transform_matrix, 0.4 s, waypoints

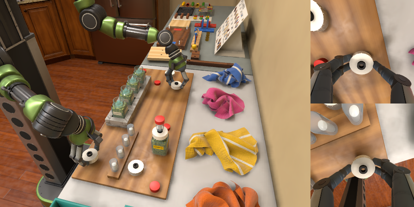R 385 -285 53, 0 0 -100, -26 -97 0, 45, tips 0 -31 145, 12 31 146, -12 32 147. L 599 226 43, 0 0 -100, 90 -43 0, 45, tips 0 31 145, 12 -32 146, -12 -32 146. Base. Camera 740 -679 650, -21 75 -63, 97 25 -3
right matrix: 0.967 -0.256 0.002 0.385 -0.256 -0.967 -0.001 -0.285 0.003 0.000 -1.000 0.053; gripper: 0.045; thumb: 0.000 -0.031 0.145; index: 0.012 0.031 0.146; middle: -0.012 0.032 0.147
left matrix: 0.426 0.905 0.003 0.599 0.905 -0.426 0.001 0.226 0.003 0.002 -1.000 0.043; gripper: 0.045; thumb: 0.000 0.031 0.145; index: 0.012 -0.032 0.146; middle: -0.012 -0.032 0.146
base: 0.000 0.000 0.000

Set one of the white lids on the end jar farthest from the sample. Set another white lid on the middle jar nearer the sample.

right matrix: 0.993 -0.116 0.005 0.385 -0.116 -0.993 -0.001 -0.244 0.005 0.001 -1.000 0.143; gripper: 0.031; thumb: 0.000 -0.016 0.142; index: 0.012 0.019 0.144; middle: -0.012 0.019 0.144
left matrix: 0.432 0.902 -0.004 0.568 0.902 -0.432 0.003 0.228 0.001 -0.005 -1.000 0.103; gripper: 0.031; thumb: 0.000 0.016 0.141; index: 0.012 -0.019 0.144; middle: -0.012 -0.020 0.144
base: 0.000 -0.001 0.000
